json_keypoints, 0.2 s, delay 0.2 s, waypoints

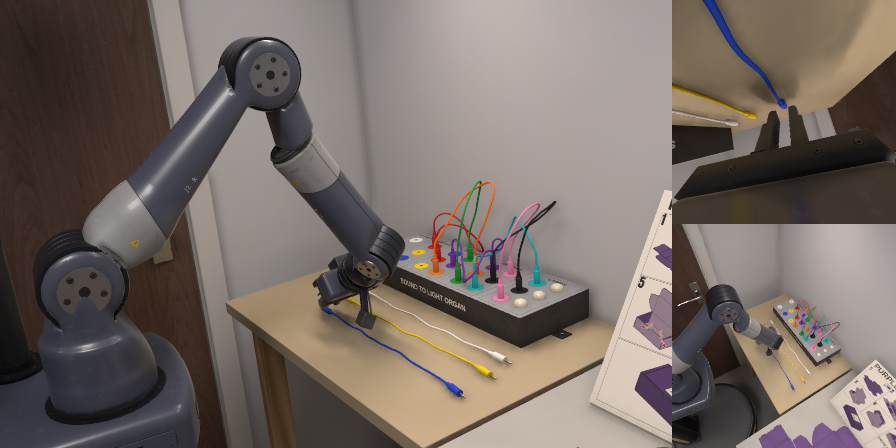R 472 180 30, -12 78 -62, -99 -15 0, 16. Base. Camera 61 -956 554, 34 89 -30, 91 -39 -11
{"arm": {"points": [486.6, 86.9, 104.5, 489.6, 182.7, 30.0, 453.9, 177.1, 30.2]}, "base": [0.0, 0.0, 0.000]}

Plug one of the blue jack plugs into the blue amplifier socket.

{"arm": {"points": [484.0, 94.7, 96.7, 488.0, 190.6, 22.4, 452.4, 185.4, 22.5]}, "base": [-0.2, 0.2, 0.000]}
